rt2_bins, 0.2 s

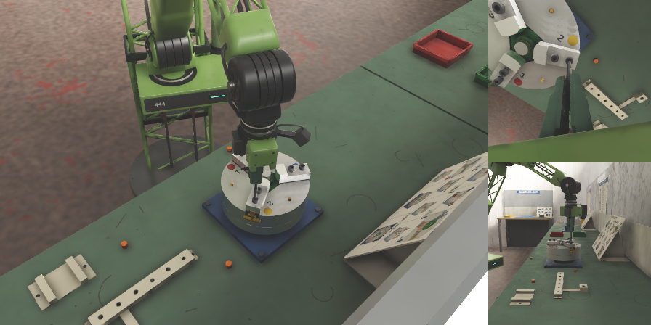R 850 76 197, 0 0 -100, 100 -7 0, 5. Base. Camera 1393 -103 838, -67 19 -72, 25 97 2

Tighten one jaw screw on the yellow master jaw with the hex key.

0 129 128 128 128 128 190 255 128 128 128
